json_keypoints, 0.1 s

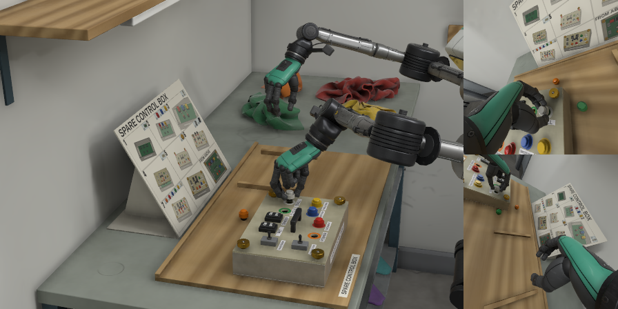R 662 -198 185, 0 -1 -100, 54 84 -1, 37, tips 15 21 124, 23 72 125, 6 73 125, -10 40 66, -21 39 60. L 556 150 100, 1 1 -100, -87 -50 -1, 17, tips 15 -30 124, 24 -62 125, 7 -62 125, -11 -43 56, -22 -42 51. Base. Camera 162 1782 898, 29 -88 -38, -95 -31 -2
{"right": {"points": [662.5, -197.6, 304.7, 646.7, -222.2, 184.9, 677.4, -174.6, 184.5], "thumb": [14.9, 21.0, 124.0], "index": [23.5, 72.5, 125.5], "middle": [6.3, 72.8, 125.0], "ring": [-9.8, 40.1, 65.9], "little": [-21.4, 38.9, 59.6]}, "left": {"points": [554.8, 149.4, 219.7, 539.8, 141.0, 99.5, 571.9, 159.4, 99.9], "thumb": [14.9, -30.4, 124.0], "index": [23.8, -62.3, 125.3], "middle": [6.6, -62.5, 125.4], "ring": [-10.5, -42.6, 55.8], "little": [-21.9, -41.5, 51.2]}, "base": [0.0, 0.0, 0.000]}

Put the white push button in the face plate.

{"right": {"points": [662.2, -197.6, 304.8, 646.7, -222.2, 185.0, 677.4, -174.4, 184.6], "thumb": [15.0, 20.9, 124.0], "index": [23.4, 72.5, 125.5], "middle": [6.3, 73.3, 125.0], "ring": [-10.0, 40.2, 65.7], "little": [-20.9, 39.0, 59.1]}, "left": {"points": [554.9, 149.4, 216.2, 546.7, 144.8, 96.1, 565.7, 155.7, 96.4], "thumb": [16.1, -41.6, 120.8], "index": [22.8, -56.5, 123.7], "middle": [6.2, -57.1, 123.3], "ring": [-10.7, -42.9, 55.5], "little": [-21.3, -41.0, 51.6]}, "base": [0.1, 0.0, 0.000]}
